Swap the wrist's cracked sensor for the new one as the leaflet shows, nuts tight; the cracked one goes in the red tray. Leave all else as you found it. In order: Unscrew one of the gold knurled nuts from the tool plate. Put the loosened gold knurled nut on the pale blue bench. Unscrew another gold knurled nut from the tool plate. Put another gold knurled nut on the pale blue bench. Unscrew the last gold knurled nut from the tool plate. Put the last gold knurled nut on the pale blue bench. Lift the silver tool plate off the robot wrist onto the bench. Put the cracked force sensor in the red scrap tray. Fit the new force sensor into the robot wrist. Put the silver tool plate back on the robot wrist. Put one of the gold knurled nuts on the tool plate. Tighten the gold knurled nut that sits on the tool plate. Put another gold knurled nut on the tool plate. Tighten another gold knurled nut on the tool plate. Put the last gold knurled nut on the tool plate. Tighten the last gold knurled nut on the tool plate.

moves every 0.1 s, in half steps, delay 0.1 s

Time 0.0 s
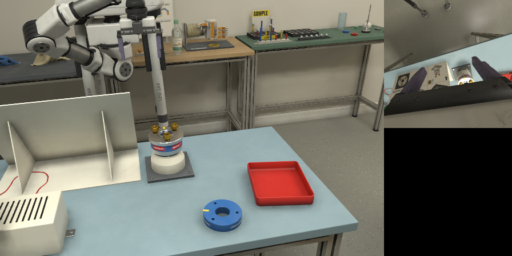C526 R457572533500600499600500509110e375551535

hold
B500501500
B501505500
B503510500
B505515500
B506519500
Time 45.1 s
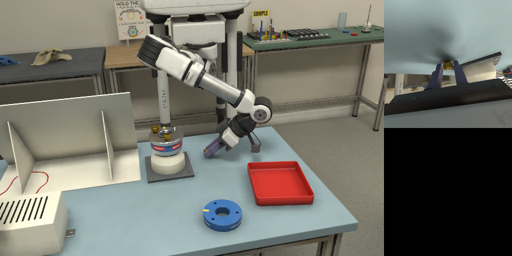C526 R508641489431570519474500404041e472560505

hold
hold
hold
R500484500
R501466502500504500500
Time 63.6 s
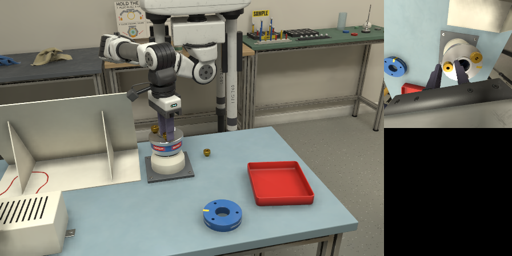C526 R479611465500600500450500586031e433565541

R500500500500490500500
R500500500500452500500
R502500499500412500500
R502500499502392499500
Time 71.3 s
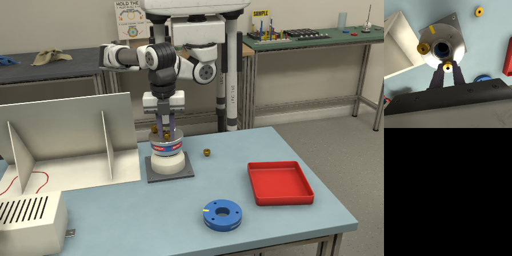C526 R479611465500600499598501520020e431574538

R501500502502474499500
hold
hold
R501500502502500499511
R501500502502508499500
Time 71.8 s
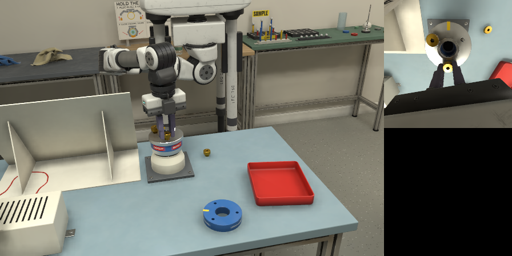C526 R479611465500600499592501540020e431575537

R501500502502548499500
R501500502502588499500
R500500500500610500500e505464511
R499500498500614500500
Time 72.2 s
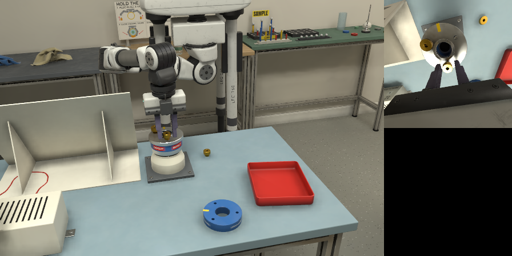C526 R479611465500600500600500499031e431571539

R498498501501614502500
R500500500500614500500
R500500500500614500500
R500500500500614500500e503488505
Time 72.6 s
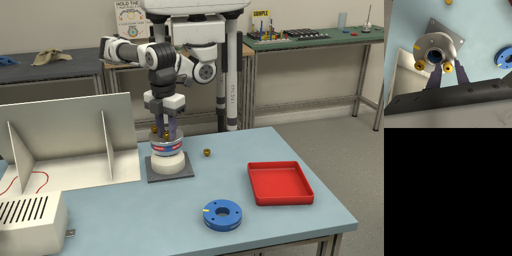C526 R479611465500600500558500418031e433564541

R500500500501614502500
R500500500500614500500e500500500
R500498500498614501500e498502501
R500500500498614501500e497508499
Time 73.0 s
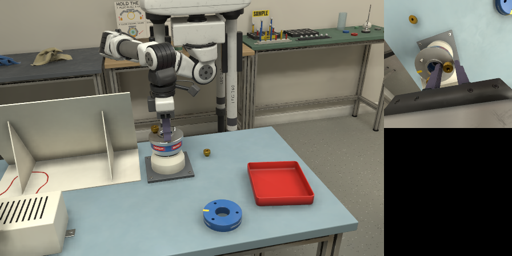C526 R479611465500600500489500401031e433563541

R500500500500614500500e501502497
R500500500500614500500e501496502
R500500500501614502500e500500500
R500500500501614502500
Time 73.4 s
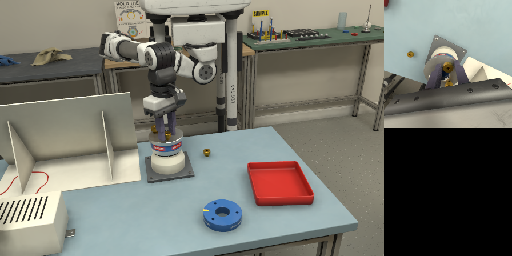C526 R479611465500600500413500450031e433563541

R502500499500614500500e499502498
R500500500498616501500e498502501
R500500500500616500500e496512498
R500500500500614500500e500500500
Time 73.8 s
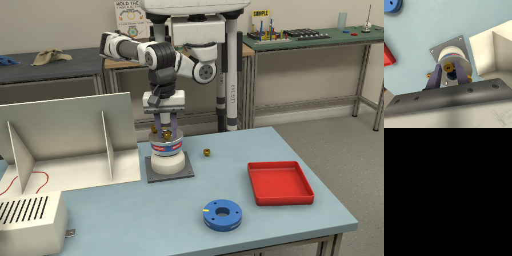C526 R479611465500600500402500521031e433563541

R500500500500614500500e500500500
R498500501501606502478e500500500
R500500500501566502500
R502500499500516500500
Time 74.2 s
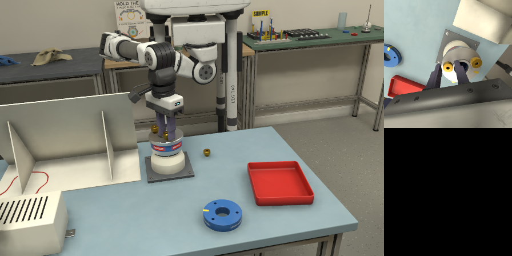C526 R479611465500600500445500583031e433563541

R500500500500458500500
R500500500500414500500
R500500500500390500500
R502500499499386498500
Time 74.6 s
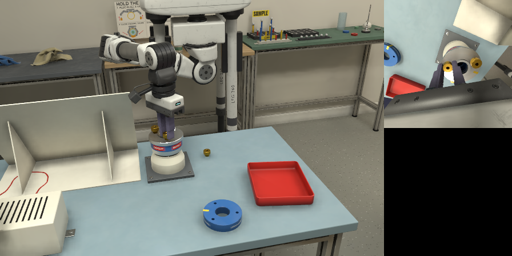C526 R479611465500600500418500558021e432567540

R502500499499386498500
R502500499500386500500e497518492
R502500499501384497500e499506498
R502500499501384497500
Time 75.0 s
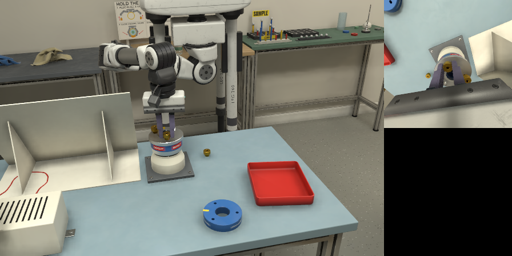C526 R479611465499600500402499478020e431571539

R502500499499386498500e502498499
R502500499501386497500e502496499
R502500499501386497500e501502497
R502500499501386497500e500500500
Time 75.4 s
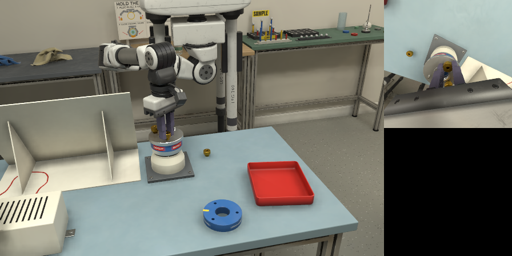C526 R478611465499600500451500413020e431572538

R504500500501386497500
R504500500501384497500e500500500
R503500501501384497500e501494502
R503500501502386499500
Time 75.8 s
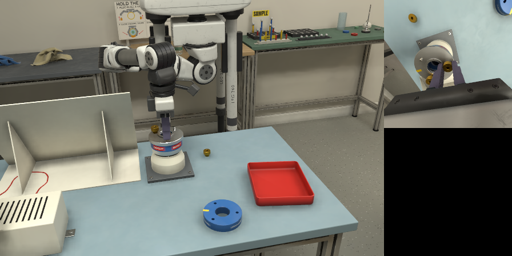C526 R478611465500600500532500405020e431571539

R503500501502386499500e502496499
R503498501501386497500
R503496501502386499500e501502497
R503496501502384499500e503492501
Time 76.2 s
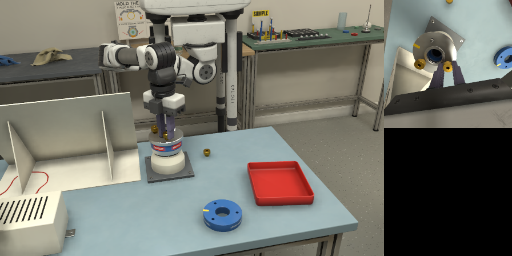C526 R479611464500600500595500469020e431572538

R503494501501384497500
R501494502502394499500
R501498502500432500500
R501500502500474500500
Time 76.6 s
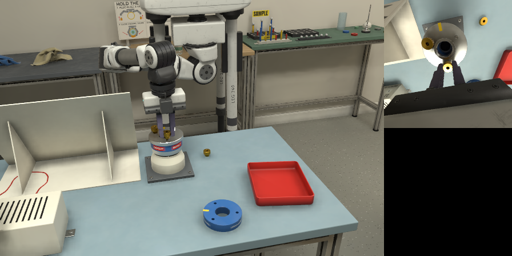C526 R479610465500600500593500536020e431574537

hold
hold
R500486500
R501470502
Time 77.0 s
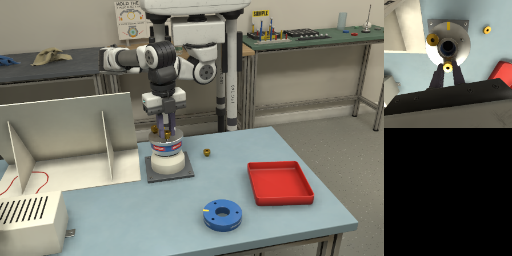C526 R479610465500600500592500540020e431574537

R507452503500502500500e512466500
R518446505500506500500e515462497
R545456514500518500500
R573472521500530500500
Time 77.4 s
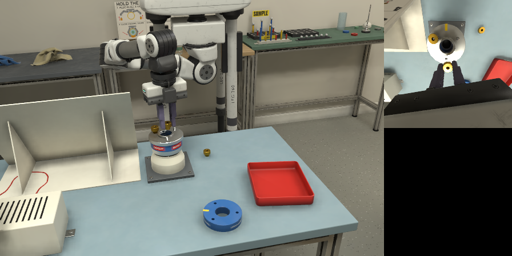C526 R482600466500600500593500537020e434567536

R591488527500536500500
R595502529500538500500
R591522529500542500500
R583542525500544500500e524478482
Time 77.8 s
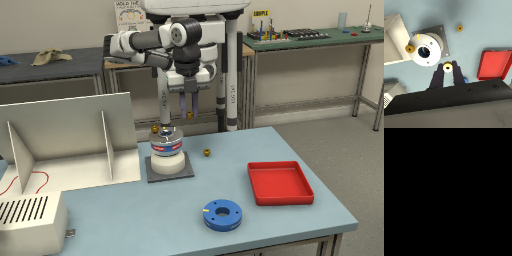C526 R500599471500600500599501511020e440561532

R562566519502544499500e514498481
R539586513502542499500e498540475
R518598505499538498500e488560477
R506602501500534500500e487550487
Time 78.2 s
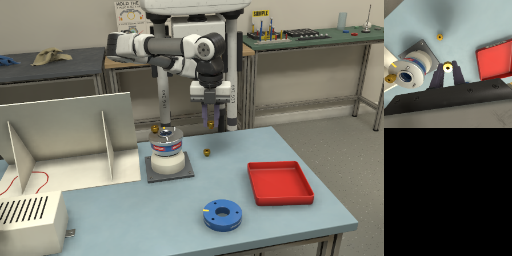C526 R512614474500600500598500480020e440567527

R501598502500530500500
R500592500500528500500
R500574500499522498500
R498558501499516498500
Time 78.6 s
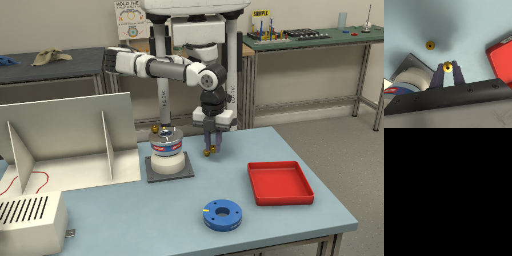C526 R512634474500600501591500459020e439574526

R498538501498510501500
R500526500
hold
R500504500
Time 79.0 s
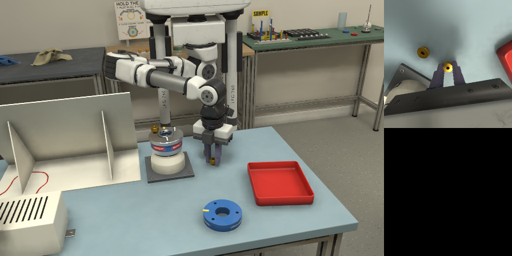C526 R512641474500600500589500454020e439576525

hold
hold
R500504500500500500522
hold
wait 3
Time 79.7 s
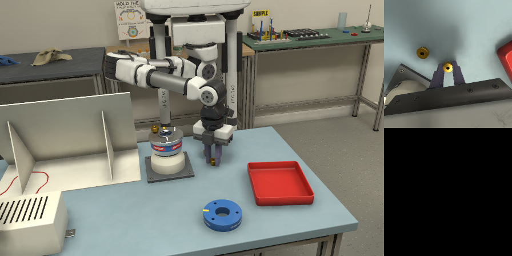C526 R512642474500600500589500454035e439576525

hold
hold
hold
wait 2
R500484500
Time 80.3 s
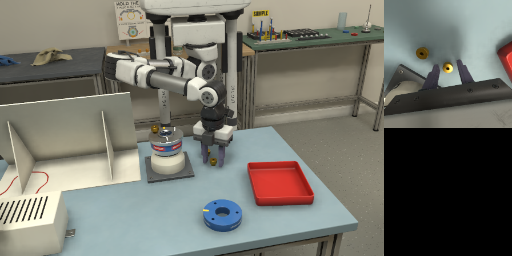C526 R512642475500600500589500454042e439576525

R500468500500502500500
R500452500500514500500
R500440500500528500500
R500422500502542499500
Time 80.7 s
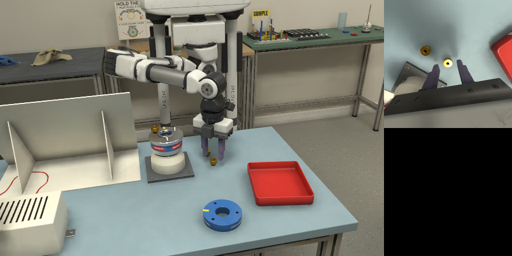C526 R512633474500600500584500445042e439571527

R499406498500552500500e507464510
R493398500500558500500e505468511
R484398501500564500500e504458521
R463406502500570500500e497460533
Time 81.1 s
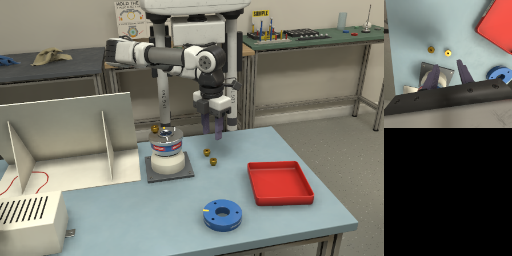C526 R511612475500600500554500416042e440563530

R440418503501574502500e485480539
R417442504501572502500e473488551
R402466504500568500500
R396484505500562500500
